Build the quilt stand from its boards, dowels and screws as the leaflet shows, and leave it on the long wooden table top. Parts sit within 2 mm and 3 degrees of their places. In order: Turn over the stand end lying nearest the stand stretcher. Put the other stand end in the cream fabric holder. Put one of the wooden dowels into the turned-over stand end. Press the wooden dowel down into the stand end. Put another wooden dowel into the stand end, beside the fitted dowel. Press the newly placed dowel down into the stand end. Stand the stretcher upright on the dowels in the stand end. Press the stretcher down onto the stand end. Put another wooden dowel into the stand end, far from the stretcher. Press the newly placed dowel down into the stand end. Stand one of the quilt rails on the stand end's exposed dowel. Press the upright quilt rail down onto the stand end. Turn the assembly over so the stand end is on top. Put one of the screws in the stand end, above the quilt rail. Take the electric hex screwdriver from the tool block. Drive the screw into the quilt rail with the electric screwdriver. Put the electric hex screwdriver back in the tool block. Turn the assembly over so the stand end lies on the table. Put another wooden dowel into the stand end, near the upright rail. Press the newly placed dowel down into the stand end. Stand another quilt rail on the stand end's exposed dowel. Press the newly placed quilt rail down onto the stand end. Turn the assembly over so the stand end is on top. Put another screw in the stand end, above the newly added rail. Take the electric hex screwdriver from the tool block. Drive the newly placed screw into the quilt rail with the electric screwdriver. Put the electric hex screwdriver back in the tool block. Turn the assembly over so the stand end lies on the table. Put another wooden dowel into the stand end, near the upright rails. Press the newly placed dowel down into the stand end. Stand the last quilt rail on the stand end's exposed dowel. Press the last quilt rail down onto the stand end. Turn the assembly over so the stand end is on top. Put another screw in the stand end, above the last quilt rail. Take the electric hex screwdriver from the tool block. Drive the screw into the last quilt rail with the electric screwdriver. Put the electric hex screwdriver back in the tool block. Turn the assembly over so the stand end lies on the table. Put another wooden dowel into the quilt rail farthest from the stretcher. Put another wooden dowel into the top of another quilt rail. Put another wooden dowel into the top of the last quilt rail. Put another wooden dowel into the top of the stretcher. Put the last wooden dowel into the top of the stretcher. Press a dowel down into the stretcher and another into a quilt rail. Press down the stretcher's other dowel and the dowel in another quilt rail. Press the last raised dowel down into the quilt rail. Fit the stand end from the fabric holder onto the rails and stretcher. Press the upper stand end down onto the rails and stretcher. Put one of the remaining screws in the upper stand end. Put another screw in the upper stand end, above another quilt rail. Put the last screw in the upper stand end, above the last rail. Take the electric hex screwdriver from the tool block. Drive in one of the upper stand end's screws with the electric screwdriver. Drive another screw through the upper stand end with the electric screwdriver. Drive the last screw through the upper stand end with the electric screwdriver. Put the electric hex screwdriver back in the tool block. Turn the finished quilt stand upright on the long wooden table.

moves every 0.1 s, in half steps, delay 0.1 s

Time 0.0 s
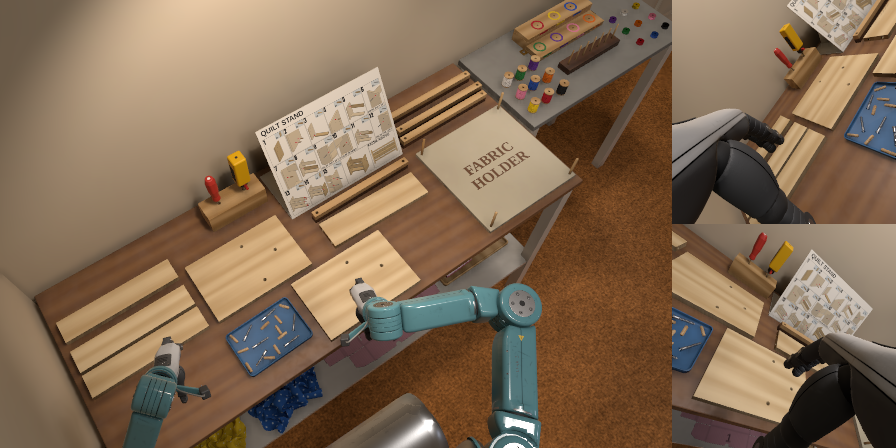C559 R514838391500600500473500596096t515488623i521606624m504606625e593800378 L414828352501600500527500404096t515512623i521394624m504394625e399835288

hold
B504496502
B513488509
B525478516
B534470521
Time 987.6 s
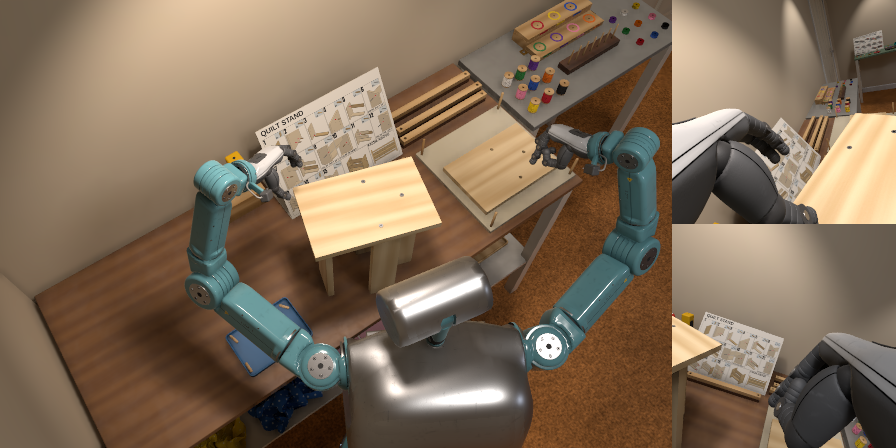C559 R610776457454589499459480589000t521544581i518547624m506543575e664804416 L475776445545589508476521405064t515493624i521414625m504414625e431805395

hold
B501497502
B504487508
B507474516
B511461523
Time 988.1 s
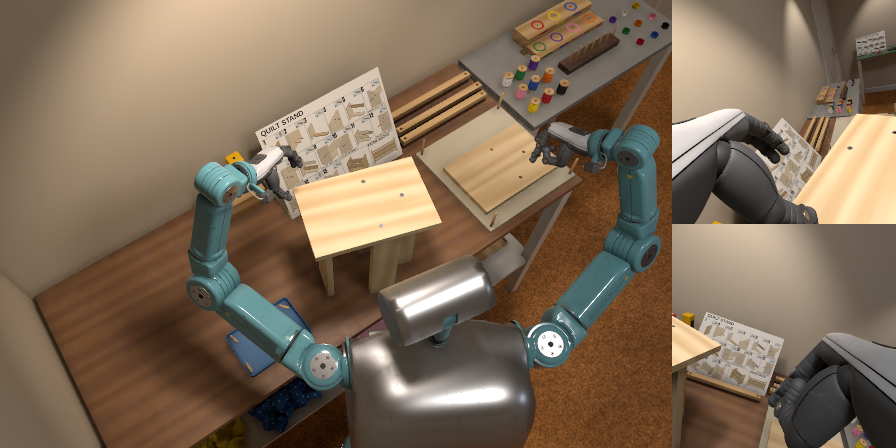C559 R612776461455589498457480588000t521544581i518547624m506543575e668804421 L477776445545589509478521405064t515493624i521414625m504414625e435805394

B515451529
B517445534
B518442536
B517443535
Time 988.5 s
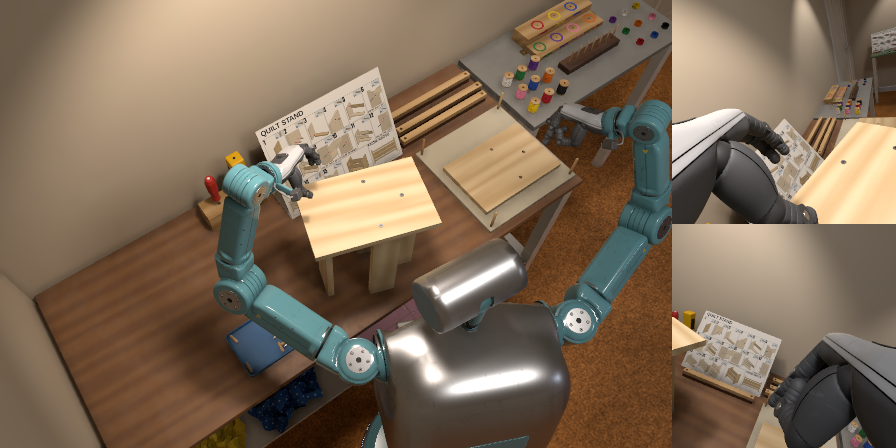C559 R622776476455589493448480583000t521544581i518547624m506543575e681804441 L490776447544589514488521403064t515493624i521414625m504414625e452805392

B515448531
B513456527
B510467521
B506480513
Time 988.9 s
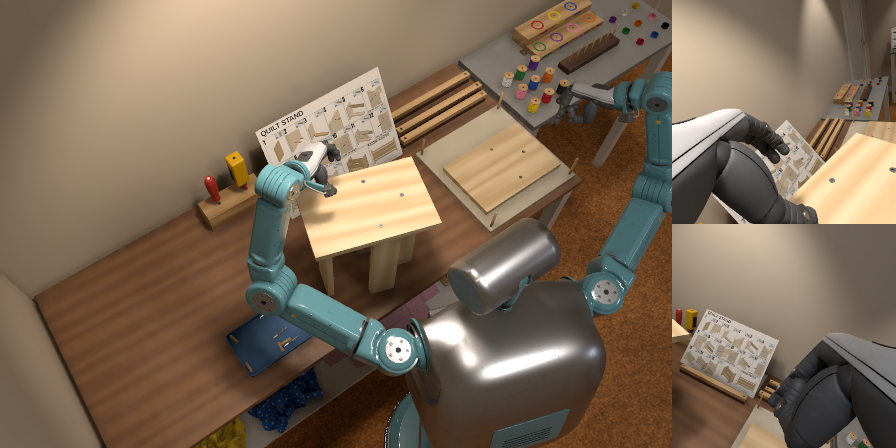C559 R630776490455589489441480578000t521544581i518547624m506543575e691804459 L501776449542589517496521402064t515493624i521414625m504414625e466805391

B502492505
hold
hold
hold
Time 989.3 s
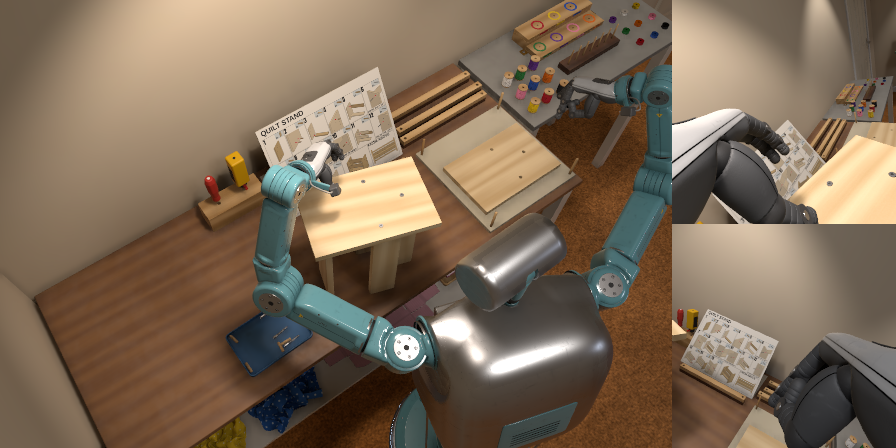C559 R630776490456589489441480578000t521544581i518547624m506543575e691804461 L500776449543589518497521402064t515493624i521414625m504414625e468805391

hold
hold
L500500500
hold
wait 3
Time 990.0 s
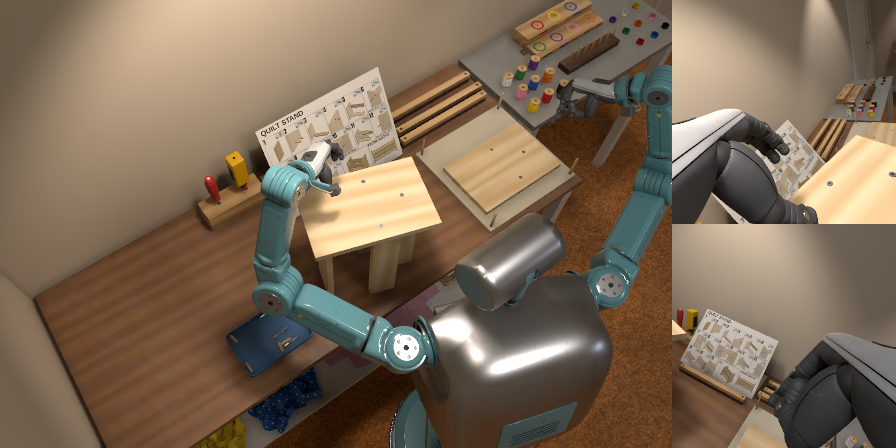C559 R630776490456589489441480578000t521544581i518547624m506543575e691804461 L501776449543589518497521402064t515493624i521414625m504414625e468805391

Rt500500503i499505502m500500501
Rt499497519i498520504m499501512
Rt497479539i500540503m498517536
Rt495455539i503548499m498541546
Rt496450523i501536496m499554534
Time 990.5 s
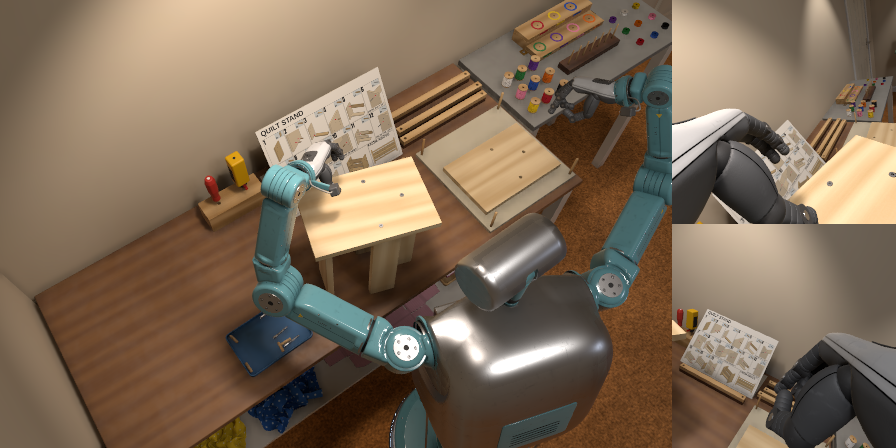C559 R630776490456589489441480578050t517515623i518592627m504569618e691804461 L501776449543589518497521402064t515493624i521414625m504414625e468805391

Ri504521496m500543515
Rt499482498m500521502
Rm500512500
hold
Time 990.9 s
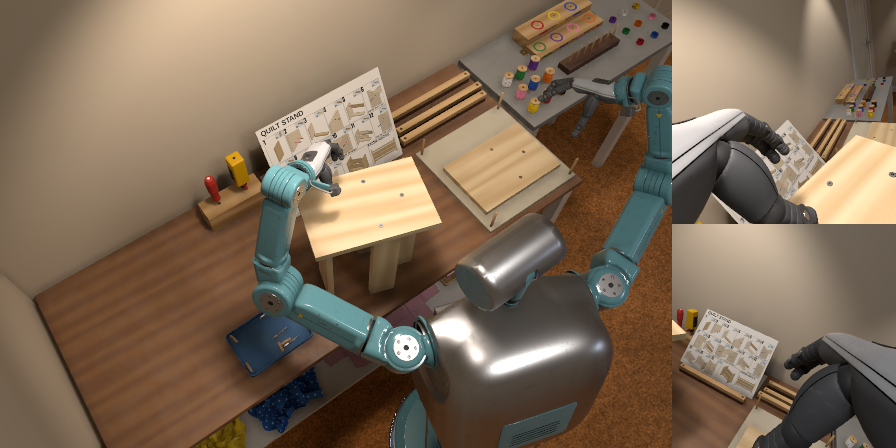C559 R630776490456589489441480578096t515489623i521606624m504601625e691804461 L501776449543589518497521402064t515493624i521414625m504414625e468805391

Rm500505500
Rt500503501m500499500
R494506499494500501500t500509501i500494501m500493500 L490504505502494500500t500506500i500494500m500494500
R482514498484500503500t500511501i500489501m500488500 L473508516504484498500t500511500i500489500m500489500
R468526495472500504500t500512500i500488500m500488500 L450516526506472497500t500516500i500488501m500484500
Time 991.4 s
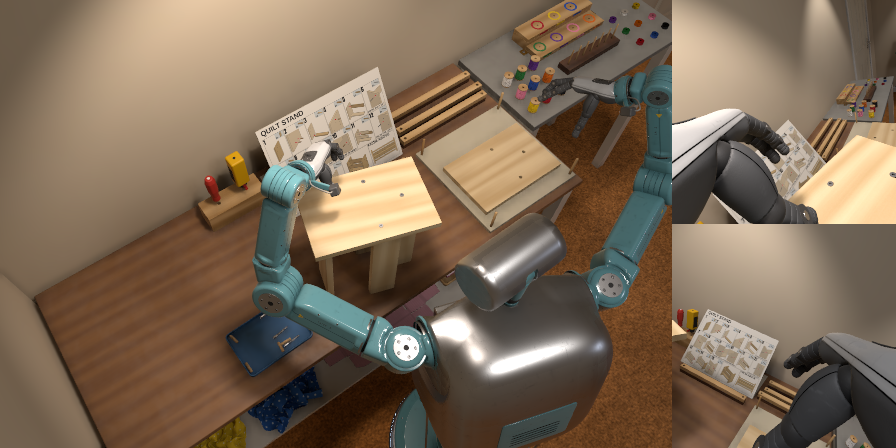C559 R629777490455588487441482579092t515494625i521601625m504601625e691805462 L499776450542589520500522402070t515495624i521410625m504411625e467806390

R457536492461502505500t500511500i500488500m500488500 L431520532510464497500t500515499i500486499m500485500
R449542490451502504500t500511500i500488500m500488500 L415524533512458499500
R447546487446504503500t500513500i500487500m500488500 L405524532514454499500
R447546485444504503500t500512500i500488500m500488500 L399524526516452503500
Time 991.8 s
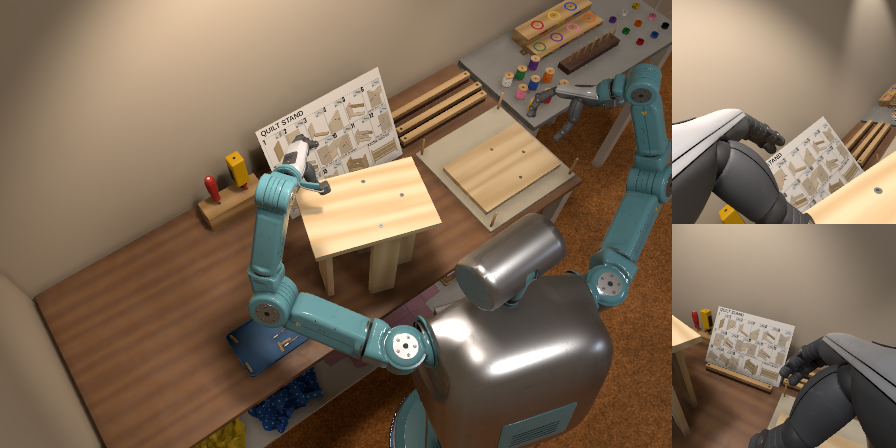C559 R620784487452579462442505581062t515508625i521585625m504585625e687808465 L484781457536586536526528408096t515511623i521396625m504394625e464812384

R451546486444506501500t500501500i500497500m500497500 L396522517515452507500
R453542486444506499500t501511498i500493499m500496499 L397518507517452510500
R455540484444508497500t500500499i500497500m500497500 L398518501517454511500
R457540484442508495500t500503500i500496500m500495500 L403516506521458510500
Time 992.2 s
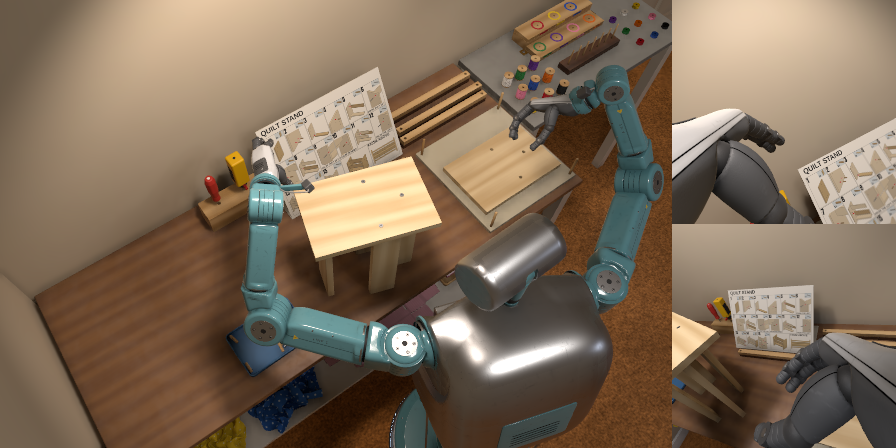C559 R609792483450558435446537575043t515519624i521576625m504577625e682814468 L461785461516581556554540426096t515512623i521396625m504393625e461817375

R461540483442508493500t500509499i500494499 L414516519528464502500
R463538485443508491500t502527494i500483496m500492498 L429520532539472493500e496528457
R463538485445510489500t500501500i500499500m500499500 L442526539545482488500e496526449
R465536485445510487500t499491502i500506502m500501501e490524505 L459534537550494484500e498528448
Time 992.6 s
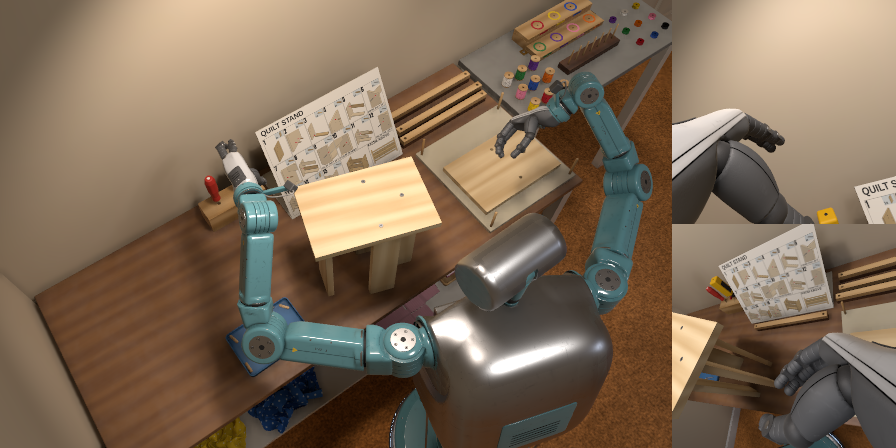C559 R601800479448530420453568556018t516534621i521564623m504570624e679820470 L444788467501567575569553451096t515512623i521396625m504393625e460822366

R467536485445508485500 L475544530550506482500
R469534485445508485500 L498552518546520482500
R469534485445508483500t500498500 L518560506540530481500
R475530488453508484500 L528556496528532482500
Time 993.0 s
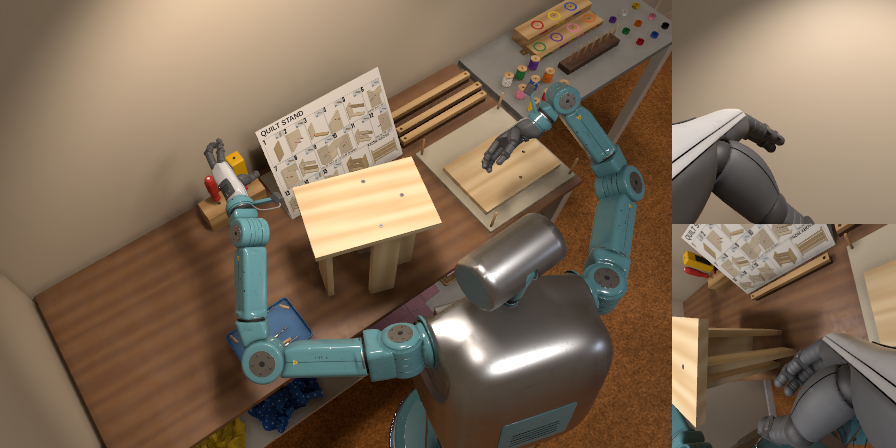C559 R594806476444502417464590526037t515521624i521573626m504573626e676825471 L440797472514538592574558465096t515512623i521396625m504393625e461825354

R483522492465506487500 L531544491513528485500
R489516493473504488500 L529534488507524489500
R488514495477504490500 L525532486507520489500
R484518495473504490500 L527538484505524486500
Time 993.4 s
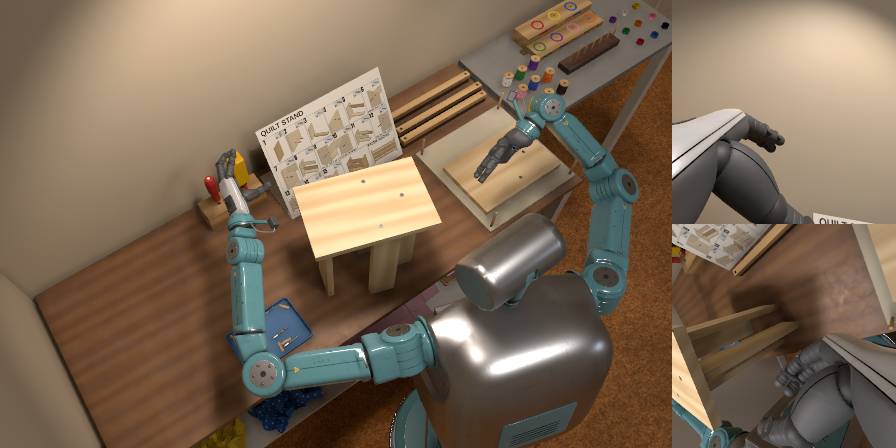C559 R590810474440486422475597502037t515520624i521573626m504573626e675828472 L448806470536525590572554456096t515512623i521396625m504393625e462822348

R481524492461504485500 L543552472502534482500
R479530490452506478500 L556564461496542478500
R477532488450506476500 L560566451490546473500e510460475
R477534488448504473500e494520499 L559562443488546473500e510468481
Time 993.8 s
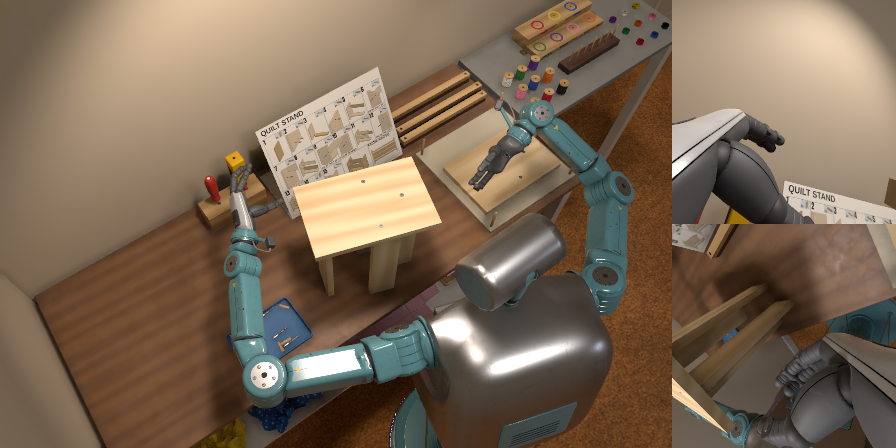C559 R586815473435473429486596476037t515520624i521573626m504573626e673833472 L457816464558519579566545440096t515512623i521396625m504393625e464815342

R477534488448504473500 L558562437484546471500
R479534488450504472500 L556558431480544470500
R481534488450502472500 L552550426479542468500
R481534488450500472500 L546544428478540470500
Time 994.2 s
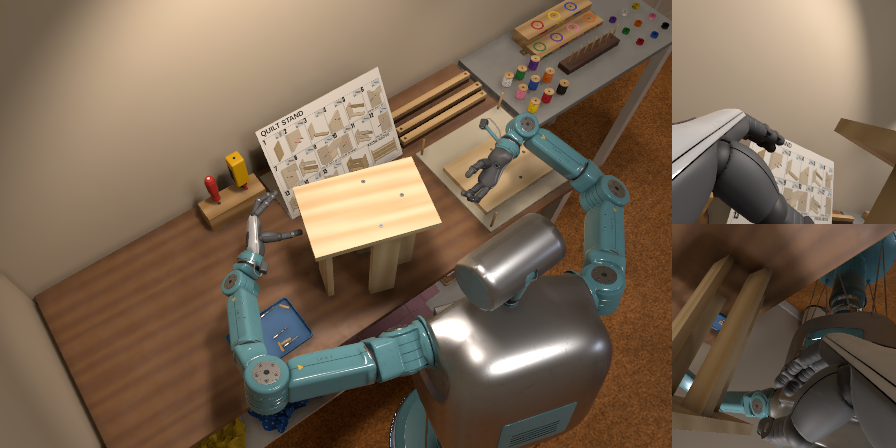C559 R581821471426463444503582442037t515520624i521573626m504573626e672838471 L470828449583511554551523417096t515512623i521396625m504393625e466808340

R481534490450500472500 L538536437478534474500
R481536488452500470500 L529526448482526480500
R483536489452500470500 L521516464487518487500
R485536489450498470500 L512508479493512491500
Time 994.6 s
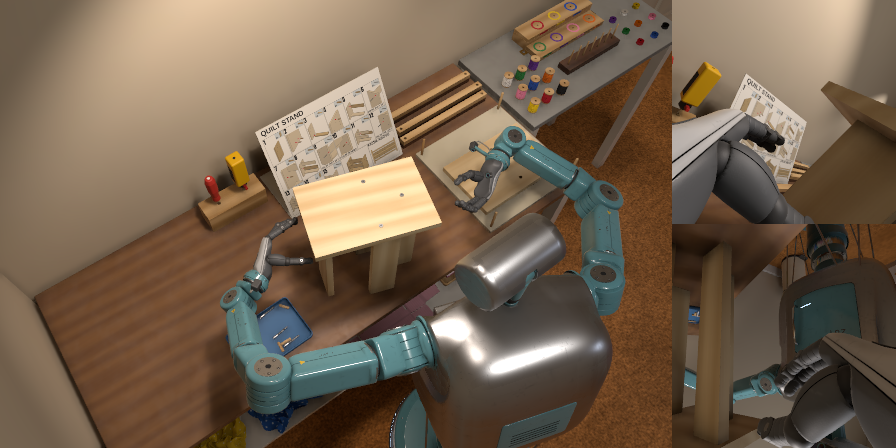C559 R576829469418462458518554418037t515520624i521573626m504573626e670843470 L478835436594502534534503406096t515512623i521396625m504393625e467804340

R485536489451496468500e494518496 L505504490496506496500
R481534486453496468500e494514496
R475534482456496470500 L500500500
R468530477464496477500
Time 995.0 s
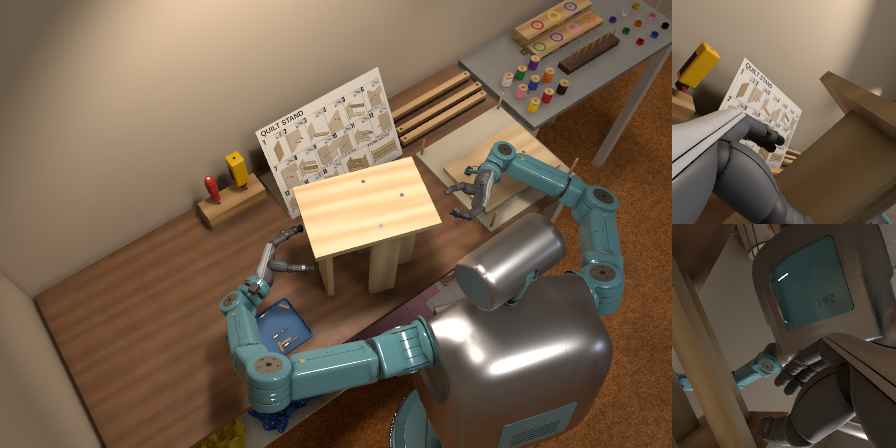C559 R572836467411468468528517405037t515520624i521573626m504573626e669847469 L479835434595500530530500405096t515512623i521396625m504393625e467803340

R454522474477498486500
R450512474491498493500
R458506476
R471504485
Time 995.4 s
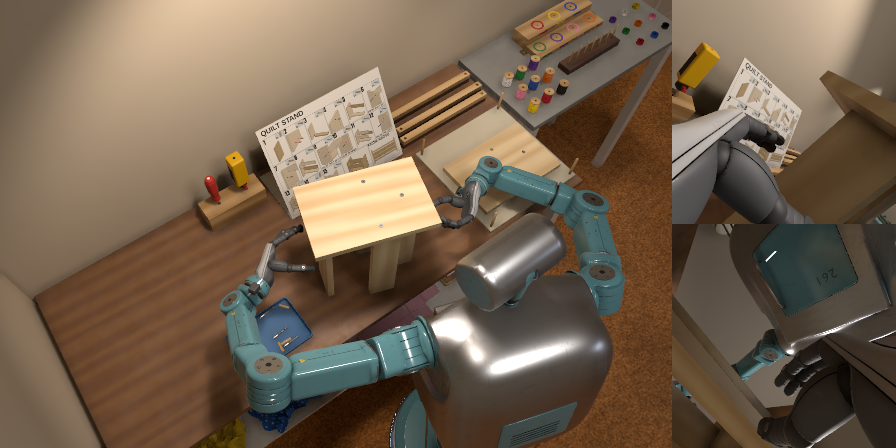C559 R563840461408473470531500405037t515520624i521573626m504573626e662851469 L479835434595500530530500405096t515512623i521396625m504393625e467803340

R487502493
hold
hold
hold
